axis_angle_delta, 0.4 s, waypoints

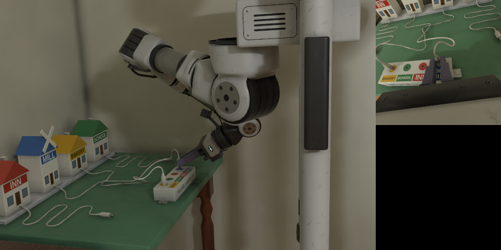R 468 -354 860, 87 4 -49, 6 -100 1, 10. Base. Camera 140 904 1251, 23 -95 -21, -97 -22 -6

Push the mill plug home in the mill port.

position: 0.0 0.0 -0.4; rotation: 0.00 1.00 0.00 0.5; gripper: 0.0
base: 0.0 0.0 0.0
